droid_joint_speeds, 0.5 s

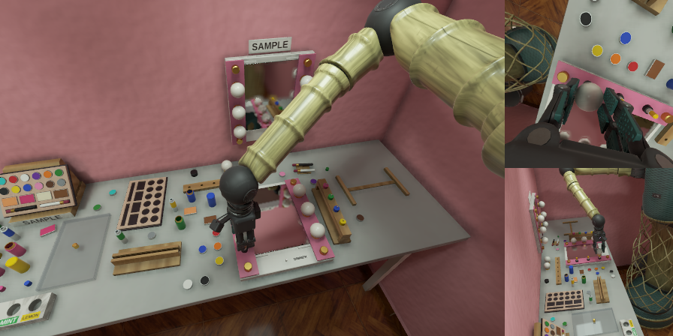R joints 95 55 50 128 69 60 22, 512 -236 915, -1 0 -100, 83 -56 0, 44. Torso joints 845. Camera 284 7 1541, 43 -55 -72, -79 -61 0

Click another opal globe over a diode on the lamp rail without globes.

[-0.05, -0.02, -0.02, -0.02, -0.06, -0.03, 0.03, 0.69, 0.000]
